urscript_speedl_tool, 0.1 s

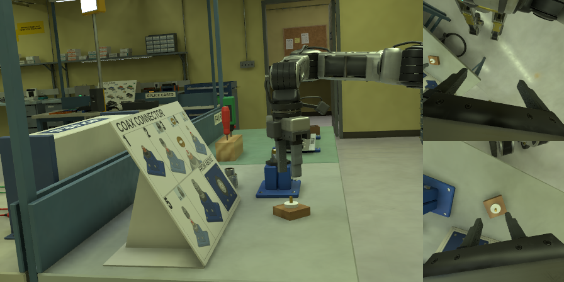R 159 241 1055, 0 100 1, 39 0 -92, 50. L 454 -32 742, 0 100 0, 39 0 -92, 110. Camera 347, -1 15 99, 100 7 0

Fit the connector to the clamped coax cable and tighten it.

speedl(in_tool([-0.001, 0.003, 0.077, 0.00, 0.00, 0.00]), a=5) # right
rq_move(140) # right
speedl(in_tool([0.000, 0.000, 0.000, 0.00, 0.00, 0.00]), a=5) # left
rq_move(0) # left
